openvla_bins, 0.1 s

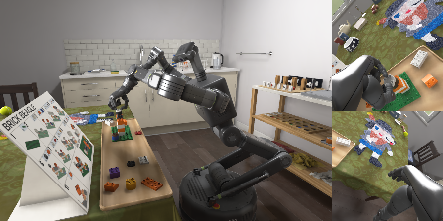R -158 -192 1431, 2 96 27, -99 5 -12, 96, tips 15 -12 123, 21 106 124, 4 106 125, -13 107 122, -28 104 102. L -250 1 1097, 3 96 28, 97 -9 21, 8, tips 18 -30 106, 18 -62 108, 6 -45 62, -10 -42 56, -22 -42 51. Base. Camera 403, -2 -96 -27

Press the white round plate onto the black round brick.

128 128 128 128 128 128 255 128 128 128 128 128 128 128 128 128 128 128 128 128 128 128 128 130 128 128 128 128 0 128 128 128 128 128 128 128 128 128 128 128 128 128 128 128 128 128 128
